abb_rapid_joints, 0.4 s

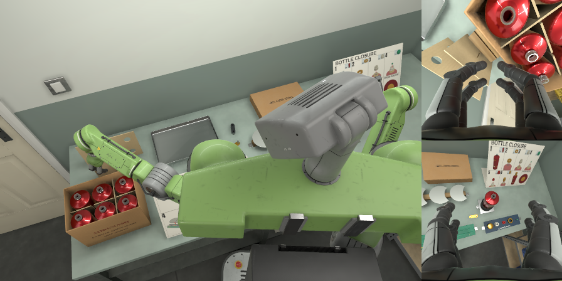R joints 25 -32 95 65 42 -105 88, 554 -374 427, 64 -14 -75, 13 -95 29, 126, tips 18 -74 147, 18 74 147, -18 74 147, -18 -74 147. L joints 63 18 50 37 40 -114 -44, 358 711 261, 14 18 -97, -94 33 -7, 17, tips 19 17 147, 18 -17 147, -18 -17 146, -18 17 147. Torso joints 840. Base. Camera -240 165 1297, 57 8 -82, 5 -100 -6
T_ROB_R: MoveAbsJ [24.8,-31.7,94.8,64.6,41.6,-105.4,87.6], vmax, fine, tool0;
T_ROB_R: g_MoveTo 126.1;
T_ROB_R: Set_thumb [18.4,-73.8,146.7];
T_ROB_R: Set_index [18.4,73.7,146.7];
T_ROB_R: Set_middle [-18.4,73.7,146.7];
T_ROB_R: Set_ring [-18.4,-73.7,146.7];
T_ROB_L: MoveAbsJ [62.7,18.3,50.2,37.4,39.7,-113.6,-44.0], vmax, fine, tool0;
T_ROB_L: g_MoveTo 17.5;
T_ROB_L: Set_thumb [18.6,16.9,146.5];
T_ROB_L: Set_index [18.4,-16.6,146.6];
T_ROB_L: Set_middle [-18.4,-16.7,146.4];
T_ROB_L: Set_ring [-18.4,16.9,146.9];
Set_torso [839.7];
Set_base [0.0,0.0,0.0];

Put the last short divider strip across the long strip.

T_ROB_R: MoveAbsJ [24.8,-31.8,94.8,64.7,41.6,-105.5,87.6], vmax, fine, tool0;
T_ROB_R: Set_index [18.4,73.6,146.7];
T_ROB_R: Set_middle [-18.4,73.6,146.7];
T_ROB_L: MoveAbsJ [54.7,35.0,36.0,26.1,23.1,-98.3,-13.6], vmax, fine, tool0;
T_ROB_L: g_MoveTo 17.7;
T_ROB_L: Set_thumb [18.6,16.1,146.2];
T_ROB_L: Set_index [18.4,-16.1,146.2];
T_ROB_L: Set_middle [-18.4,-16.4,146.3];
T_ROB_L: Set_ring [-18.4,17.0,146.9];
Set_base [0.0,0.1,0.0];
